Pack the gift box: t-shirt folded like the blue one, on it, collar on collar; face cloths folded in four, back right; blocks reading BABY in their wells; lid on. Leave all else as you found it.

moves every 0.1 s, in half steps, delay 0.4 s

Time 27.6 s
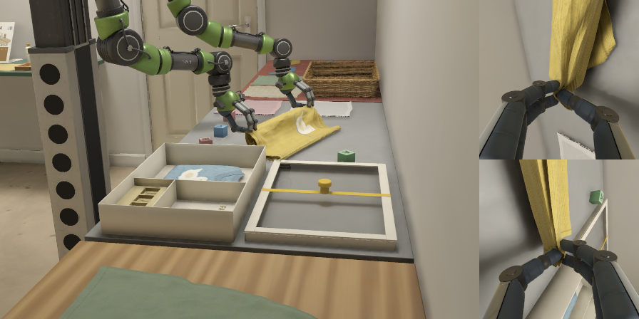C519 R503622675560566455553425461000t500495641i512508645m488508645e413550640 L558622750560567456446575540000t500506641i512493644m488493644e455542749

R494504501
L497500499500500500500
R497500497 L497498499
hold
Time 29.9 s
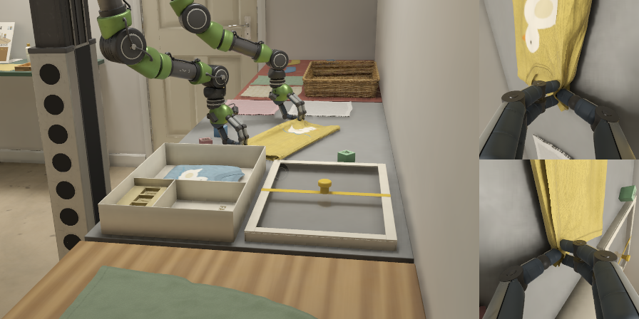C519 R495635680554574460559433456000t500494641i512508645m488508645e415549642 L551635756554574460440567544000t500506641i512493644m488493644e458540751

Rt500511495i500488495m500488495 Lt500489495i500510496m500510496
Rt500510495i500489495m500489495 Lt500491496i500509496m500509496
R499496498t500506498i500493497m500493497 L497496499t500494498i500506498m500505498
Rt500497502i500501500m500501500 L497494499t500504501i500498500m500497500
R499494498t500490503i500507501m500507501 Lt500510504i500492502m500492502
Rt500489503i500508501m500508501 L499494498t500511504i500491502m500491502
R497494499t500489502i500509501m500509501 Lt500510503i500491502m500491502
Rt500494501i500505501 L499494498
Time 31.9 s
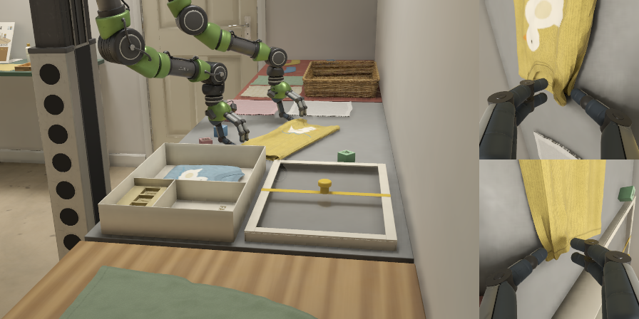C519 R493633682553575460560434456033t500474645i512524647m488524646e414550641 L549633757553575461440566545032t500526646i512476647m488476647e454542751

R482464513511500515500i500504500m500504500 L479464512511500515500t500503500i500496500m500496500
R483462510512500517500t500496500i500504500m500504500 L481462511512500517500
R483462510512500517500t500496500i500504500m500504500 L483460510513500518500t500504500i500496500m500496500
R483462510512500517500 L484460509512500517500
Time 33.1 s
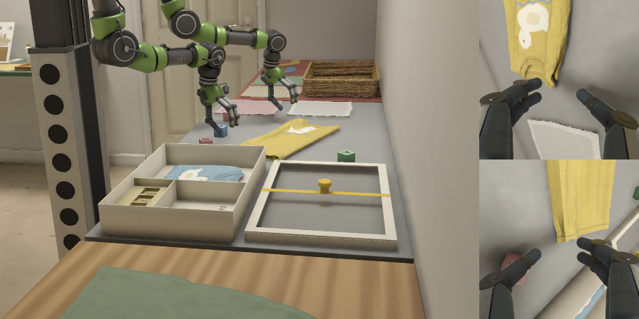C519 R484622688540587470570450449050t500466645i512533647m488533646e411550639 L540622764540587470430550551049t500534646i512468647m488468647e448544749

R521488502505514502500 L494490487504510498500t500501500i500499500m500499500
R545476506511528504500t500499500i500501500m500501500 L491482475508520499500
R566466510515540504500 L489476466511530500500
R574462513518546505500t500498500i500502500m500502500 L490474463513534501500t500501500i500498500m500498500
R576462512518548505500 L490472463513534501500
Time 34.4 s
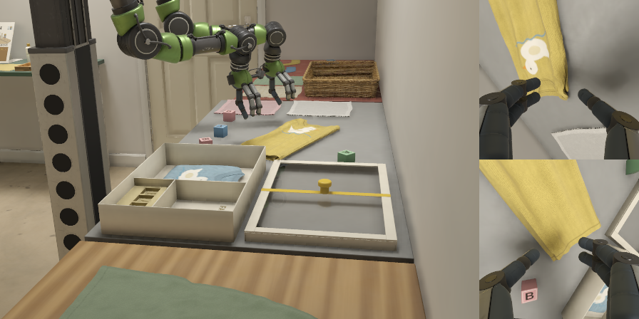C519 R504612692523593472542464417055t500464645i512535647m488535646e426546646 L537615754531590470450542576053t500536646i512466647m488466647e444546745

R575460510520548504500t500499500i500502500m500502500 L487472462513534501500t500501500
R575460510518548505500 L489472461513534501500
R575460510518548505500t500498500 L489472461513534501500t500501500i500499500m500499500
R575460510518548505500 L489472461513534501500
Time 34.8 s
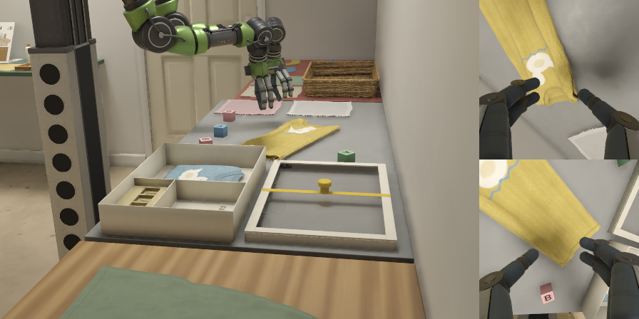C519 R517606694512597477518475405058t500462645i512537647m488537646e436543649 L535610748524593471467535588055t500536646i512465647m488464647e442547742

R573462511520546504500 L487472462513534501500t500502500i500499500m500499500
R561466508517538503500 L486472460513536501500m500499500
R546474505512530501500i500501500m500501500 L486468456513540501500i500498500m500498500
R535480504509522500500 L486468454516542502500
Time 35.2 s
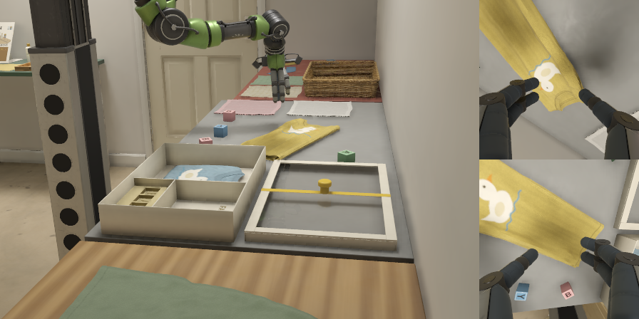C519 R529600696504599484493485401061t500461645i512538647m488538646e446538651 L534606742518595474484529594056t500537646i512464647m488464647e440548740

R528482503507520501500 L485466452516542502500t500501500
R528482503507518501500 L485468452516542502500
R526484504507518501500t500499500i500501500m500501500 L485466452515542500500t500502500i500499500m500499500
R526484504507518501500 L486466454515542500500
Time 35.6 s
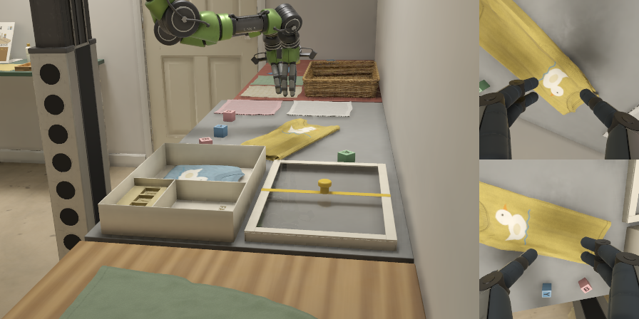C519 R539595698499600492473492404062t500460645i512539647m488539646e454533652 L532602736513597478503522598059t500539646i512463647m488462647e438548739

R526484504507518501500 L486466454515542500500i500498500m500498500
R526484504507518501500 L486466454516542502500
R526484504507518501500t500499500i500501500m500501500 L485468452516542502500t500501500
R525484502507518501500 L485468452516542502500
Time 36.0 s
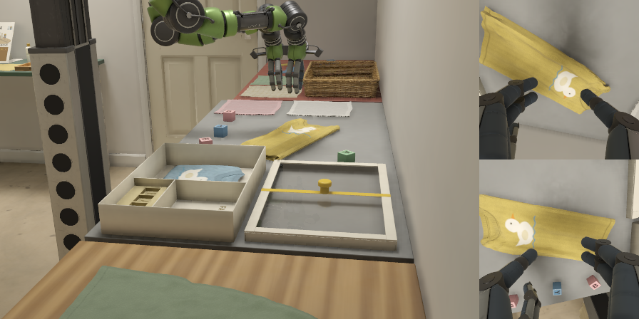C519 R543593698498600496464495407063t500460645i512539647m488539646e457530653 L530597729509598484525513596061t500540646i512462647m488461647e436549737

R525484502507516501500 L486470454515540500500
R518488501505512502500 L490476467511530500500
hold
hold
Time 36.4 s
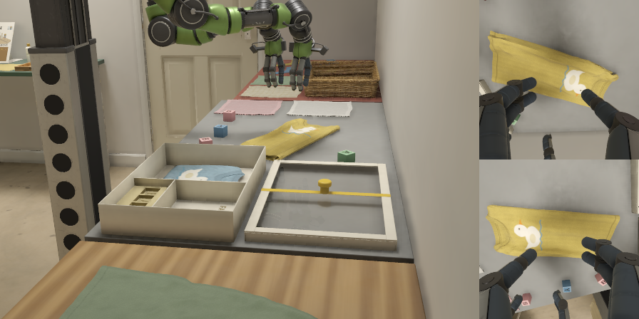C519 R547591699497600499456498410063t500459645i512540647m488540646e460527653 L528593723506599491543506590063t500541646i512460647m488460647e434549735

L497496497
hold
hold
R497502497 L497502499
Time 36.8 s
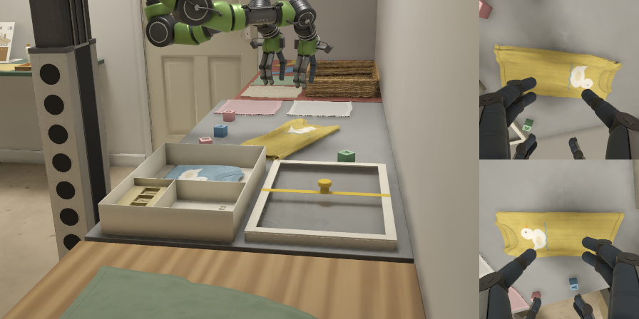C519 R551589700496600503450500414064t500459645i512540647m488540646e463525653 L526589718504600497559500581064t500541646i512460647m488460647e433549734

R497512497e503512501 L497512499e504512498
R497528497e503528501 L497528499e504528498
R497546499e503544501 L497546499e504546498
R497562499e504552500 L497562499e502556499
R498568501e505554502 L497568499e502558499
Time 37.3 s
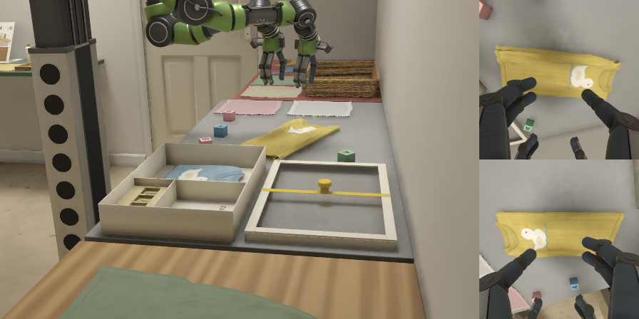C519 R551589700496600503449500414064t500459645i512540647m488540646e463525653 L526589718504600497559500580064t500541646i512460647m488460647e433549734

R497566499e504554500 L497566499e502558499
R497558499e503554501 L497560499e504556498
R497556499e503554501 L497556499e504556498
R497556499e503554501 L497556499e504556498
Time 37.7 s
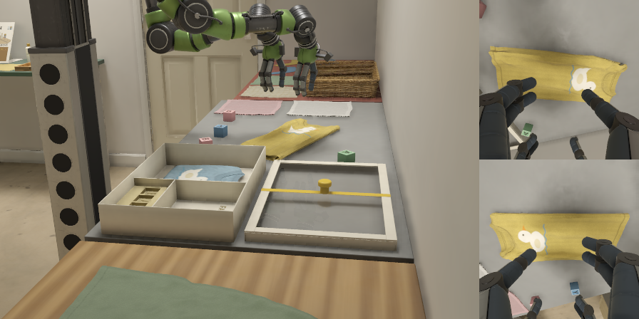C519 R551597700495600503449500414064t500459645i512540647m488540646e463531653 L526597718504600497559500581064t500541646i512460647m488460647e433555734

R497554499e503554501 L497556499e504556498
R497554499e503554501 L499554498e504556498
R497554499e503554501 L500554500e504556498
R497554499e503554501 L497552499e504556498
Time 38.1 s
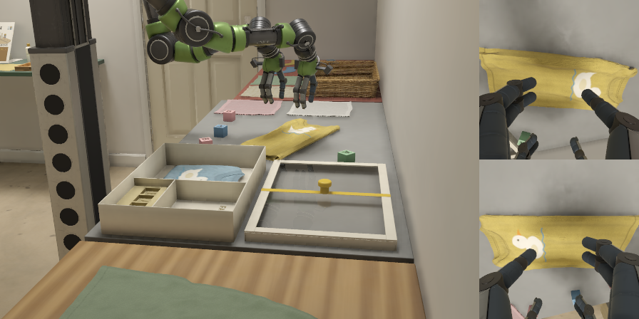C519 R551607700496600503449500414064t500459645i512540647m488540646e463539653 L526606718504600497559500581064t500541646i512460647m488460647e433564734

R497544499e502556499 L497546499e505556498
R497530499e502544499 L497530499e505544498
hold
hold
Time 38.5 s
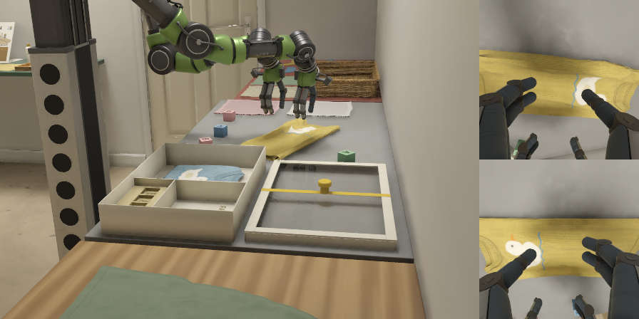C519 R551615700496600503449500414064t500459645i512540647m488540646e463548653 L526615717504600497559500581064t500541646i512460647m488460647e433572734

hold
hold
R497516499 L497516499
R497532499 L497532499
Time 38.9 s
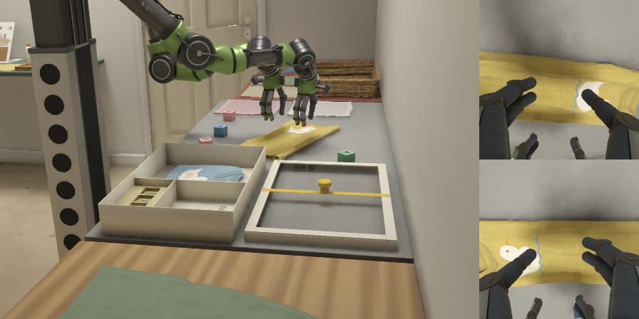C519 R551620700496600503449500414064t500459645i512540647m488540646e463556653 L526620717504600496559500581064t500541646i512460647m488460647e433580734

R497544499 L497546499
R497550499 L497552499
R497550499 L497552499
R497550499 L497552499
R499540498 L498542501
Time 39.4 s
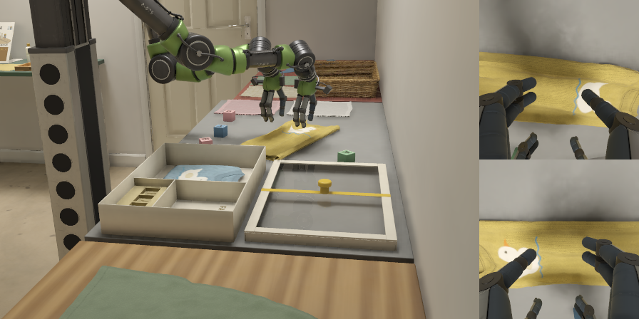C519 R550622700495600503449500414064t500459645i512540647m488540646e463556653 L526622717504600497559500581064t500541646i512460647m488460647e433580734

R497530499 L498532501
R497522499 L500522500
R497516499 L499518498
R497516499 L497516499
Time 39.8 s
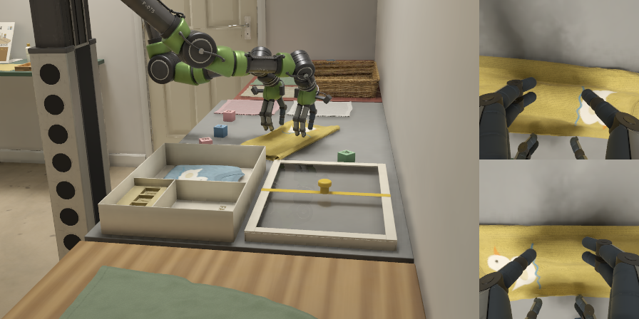C519 R551630700495600503449500414064t500459645i512540647m488540646e465554654 L526630717504600497559500581064t500541646i512460647m488460647e432580734

R497514499 L497516499
R497516497 L497514499
R497514497 L497514499
R497510499 L497510499
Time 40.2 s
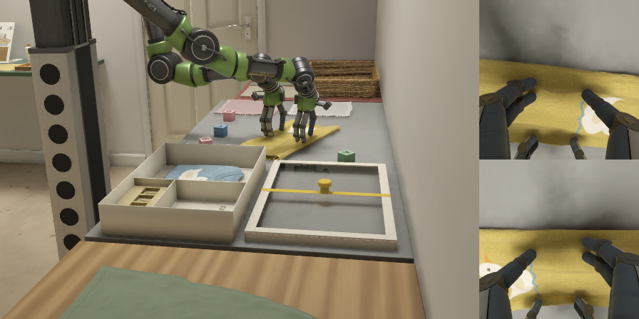C519 R551635700496600503449500414064t500459645i512540647m488540646e467552654 L526635718504600497559500581064t500541646i512460647m488460647e432580734

hold
L499504498i500499500
hold
hold
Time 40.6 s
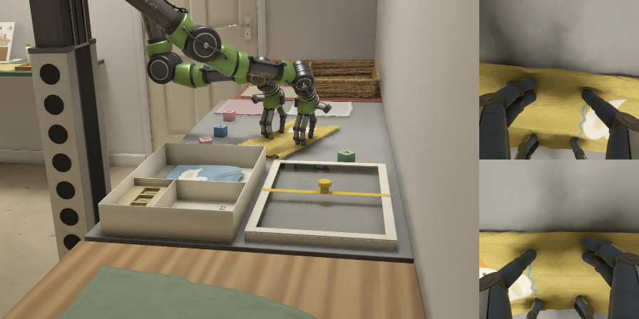C519 R551637700496600503449500414064t500459645i512540646m488540646e468551655 L526637718504600497559500580064t500541646i512460647m488460647e432580734

Rm500500501
hold
Rt500505500i500496500m500496500 Lt500495499i500504500m500504500
Rt500510499i500492500m500492499 Lt500491498i500507499m500507499
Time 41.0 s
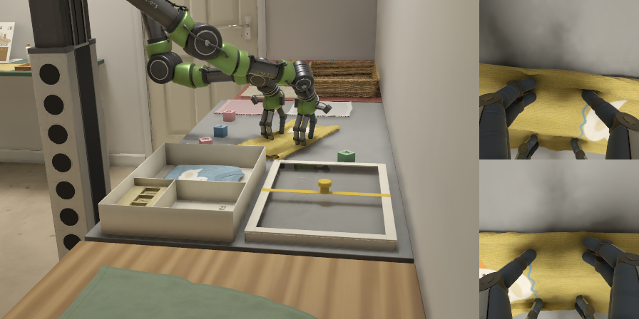C519 R551638700496600503449500414065t500459645i512541646m488540646e469549655 L526638717504600496559500581064t500541646i512460647m488460647e432580734

Rt500513498i500490499m500490498 Lt500488498i500510499m500510499
Rt500512498i500489499m500490499 Lt500490499i500509499m500509499
R495504498m500493500 L498502501t500494500
Rt500503500 Li500504500
Rt500499501i500499501m500499501 Lt500501501i500501501m500500501
Rt500494502i500503502m500503501 Lt500505501i500498501m500497501
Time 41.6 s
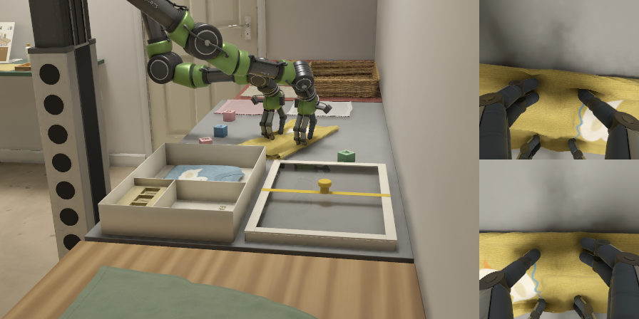C519 R551638700496600503449500414051t500467644i512536646m488535646e469549655 L526638717504600496559500581051t500534644i512465646m488466646e432580734

Rt500492502i500505502m500505501 Lt500507501i500495501m500495501
Rt500492501i500505501m500506500 Li500495501
Rt500493501i500506501m500506501 Lt500505500i500495501m500495500
Ri500506501 Lt500504500i500495501
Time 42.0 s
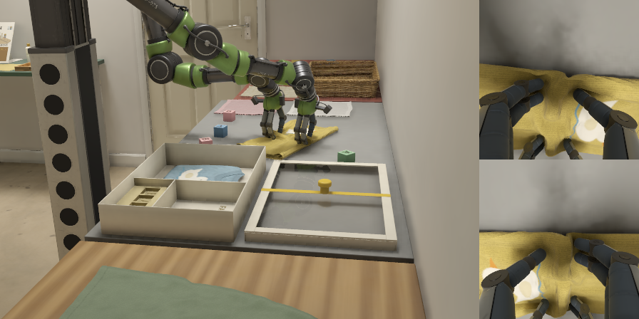C519 R551638700496600503449500414039t500473644i512529645m488529646e469549655 L526638717504600496559500581041t500529644i512470645m488470646e432580734

Rm500504501 Lm500496500
Rt500499500i500502501m500501500 Li500498501m500499501
Rt500506499i500496500m500496499 Lt500494500i500504500m500505500
Rt500512498i500492499m500491499 Lt500486498i500510499m500511499
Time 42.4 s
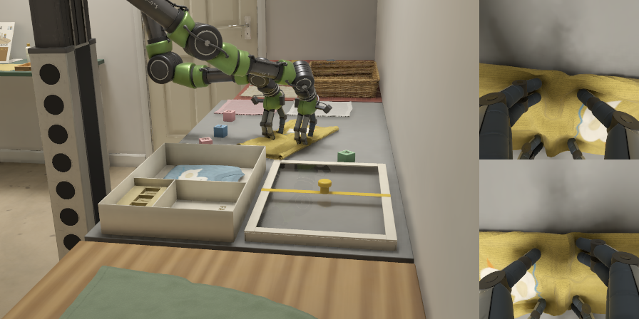C519 R551638700496600503449500414051t500464645i512532646m488534646e469549655 L526638718504600496559500581051t500535645i512467646m488466646e432580734

Rt500516496i500488498m500488498 Lt500480495i500515497m500516497
Rt500514497i500488498m500488498 Lt500483496i500514498m500514497
Rt500508499i500492499m500492499 Lt500492499m500508499
Rt500502500i500496500m500497500 Lt500498501i500504500
Rt500497501i500501501m500501501 Lt500503502i500499501m500499501
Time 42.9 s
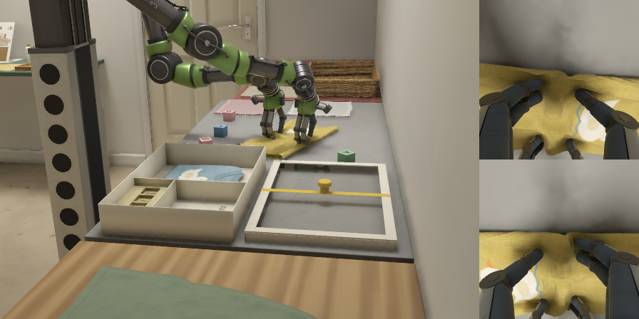C519 R551638700496600503449500414041t500471644i512529646m488529646e469549655 L526638717504600496559500581039t500528644i512472645m488472646e432580734

Rt500493502i500505502m500505502 Lt500509503i500493502m500494502
Rt500491503i500508502m500507502 Lt500512503i500490502m500491502
Rt500492503i500508503m500508502 Lt500511502i500490502m500491502
Rt500493502i500508502m500507501 Lt500508501i500491502m500492501
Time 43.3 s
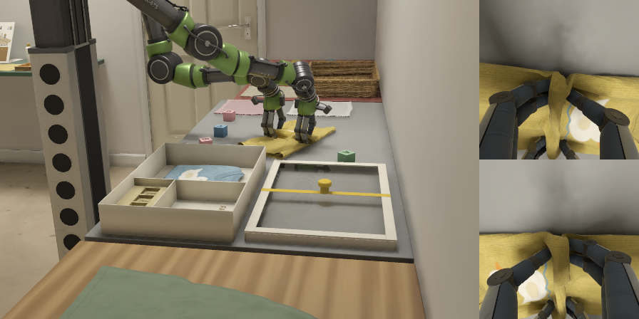C519 R551638700496600503449500414023t500481642i512520644m488520644e469550655 L526638717504600496559500581018t500517642i512482644m488482644e432580734

Rt500494501i500507502m500506501 Lt500506501i500493502m500494501
Rm500505501 Lm500495501
Rt500499500i500503501m500502501 Lt500499501i500499501m500500501
Rt500506499i500497500m500496500 Lt500493499i500504500m500505499
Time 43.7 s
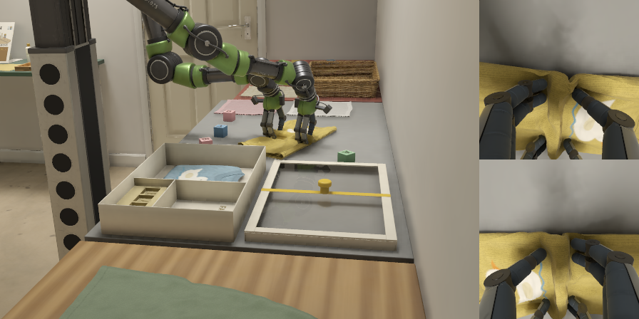C519 R551638700496600503449500414036t500473645i512525646m488526646e469550655 L526638718505600497559500581036t500528645i512474646m488474646e432580734

Rt500513497i500492498m500491498 Lt500485496i500511498m500512497
Rt500518495i500487497m500487497 Lt500480493i500516496m500516495
Rt500516495i500487497m500487497 Lt500485495m500513497
Rt500509498i500492499 Lt500494499i500507499m500507499
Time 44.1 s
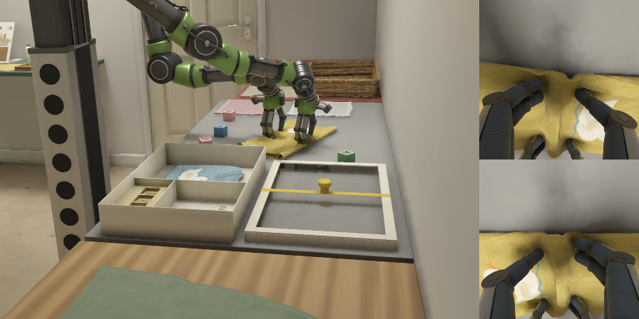C519 R551637700496600503449500414042t500470646i512528646m488529647e469549655 L526638718504600496559500581042t500531646i512472646m488471647e432580734

Rt500502501m500497500 Lt500500502i500502501m500502501
Rt500498502i500500501m500500501 Lt500503502i500499501m500499501
Rt500497502i500501501 Lt500505503i500496502m500496502
Rt500496502i500502502m500502502 Lt500507503i500494502m500494502
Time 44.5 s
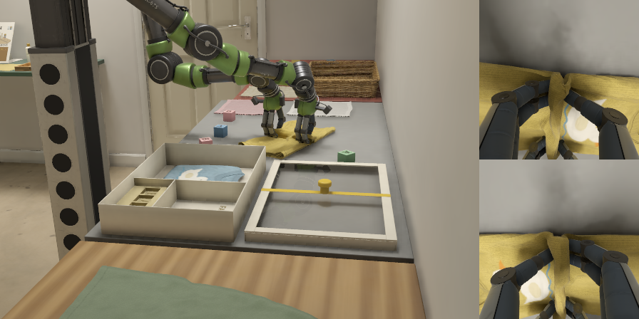C519 R551638700496600503449500414011t500488641i512515643m488516644e469550655 L526638717504600496559500581009t500512640i512485643m488486643e432580734

Rt500494503i500505503m500504502 Li500496502m500496502
Rt500498501i500502501m500501501 Lt500499500i500500501m500501501
Rt500503499i500499500m500498500 Lt500493498i500504499m500505499
Rt500503499i500499500m500499500 Lt500490497i500507499m500507498
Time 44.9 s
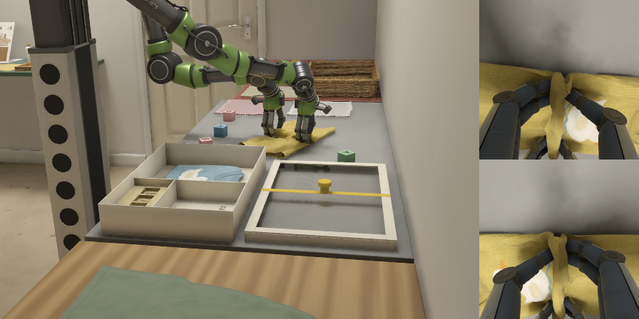C519 R551638700496600503449500414011t500486643i512515644m488515644e469550655 L526638718504600497559500581015t500516643i512484645m488484645e432580734

Rt500503500m500498500 Lt500490496i500508498m500508497
Rt500506498i500496499m500495499 Lt500490497i500508498m500508498
Rt500511496i500491498m500491497 Lt500490496i500509497m500509497
Rt500516493i500487496m500487495 Lt500488495i500510497m500510497
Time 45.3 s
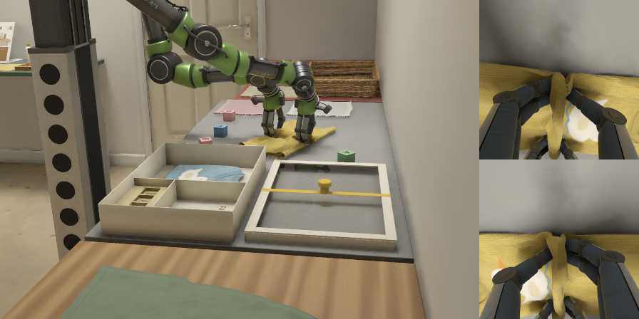C519 R551638700496600503449500414014t500484644i512515645m488516645e469550655 L526638718504600497559500581015t500517644i512484645m488484646e432580734

Rt500516493i500487496m500487495 Lt500485493i500513496m500512496
Rt500516492i500487495m500486495 Lt500482491i500514494m500514494
Rt500517491i500486494m500486494 Li500515494m500514494
Rm500485494 Lt500481491m500514494
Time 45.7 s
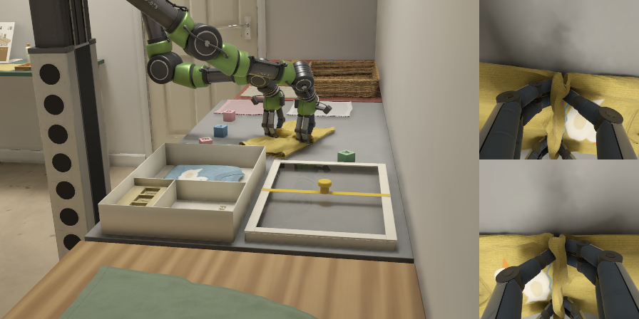C519 R551638700496600503449500414004t500490642i512512644m488512645e469550655 L526638717504600496559500581006t500511643i512488644m488489644e432580734

hold
hold
Lt500481490
Lm500515494
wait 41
R496486500 L497486499
R496472500 L497470499
R496458500 L499456498
R497450497 L497450499i500516493
R497446497 L499448498
R497446497t500518491 L497448499
R497442499 L500444500
